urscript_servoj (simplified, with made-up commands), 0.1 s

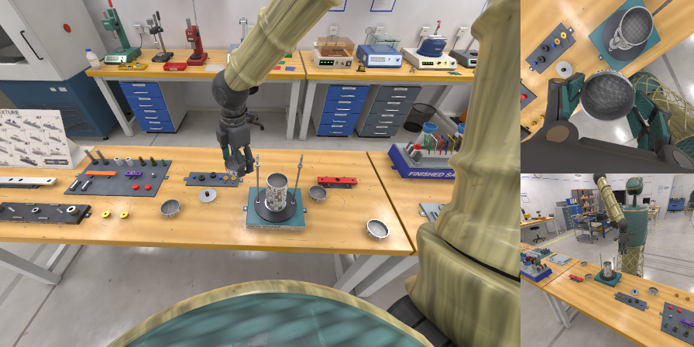R joints 150 12 27 121 -35 -42 117, 602 -77 341, 0 1 -100, -94 -33 0, 80. Torso joints 712. Base. Head -15 46. Camera 128 -21 782, 67 -18 -72, -26 -97 0
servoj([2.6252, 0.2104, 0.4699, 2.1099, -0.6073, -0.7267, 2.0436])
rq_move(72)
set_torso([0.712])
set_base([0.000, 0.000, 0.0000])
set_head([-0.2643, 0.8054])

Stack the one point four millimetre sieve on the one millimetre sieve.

servoj([2.6844, 0.2762, 0.4390, 2.0986, -0.5986, -0.8111, 2.0282])
rq_move(99)
set_base([0.000, 0.000, 0.0003])
